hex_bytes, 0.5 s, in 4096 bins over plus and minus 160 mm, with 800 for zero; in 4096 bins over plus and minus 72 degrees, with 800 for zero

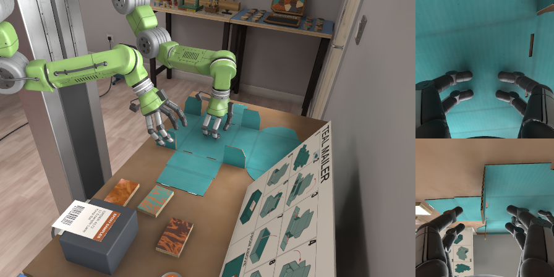R -73 524 762, 56 81 -20, 33 0 94, 79, tips 18 -47 146, 18 48 147, -18 48 147, -18 -48 147. L 71 593 874, 1 100 0, 49 0 87, 39, tips 18 28 130, 18 -27 129, -18 -27 130, -18 27 130. Base. Camera 593, 4 58 82, 100 -6 0

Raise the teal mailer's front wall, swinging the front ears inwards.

7FF80280A800800800AE17FF91381B8007067F380089B80180075E8017FA802803800800800AE88008008008008008008007FC80C800800800800800800
